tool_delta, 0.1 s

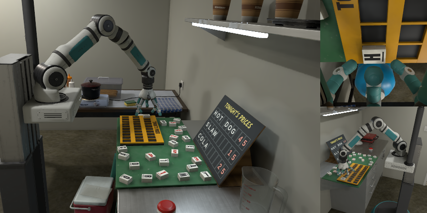R -53 581 1600, 0 100 0, -68 0 73, 102, tips 0 -119 127, 111 -36 129, 21 30 147, 13 -17 93, -34 -11 147. Base. Camera 653, 2 32 95, 100 -5 0

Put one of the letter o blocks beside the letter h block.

R501473497500500512500t500501500i500500500m500500500r500501500l500500500 B500500500
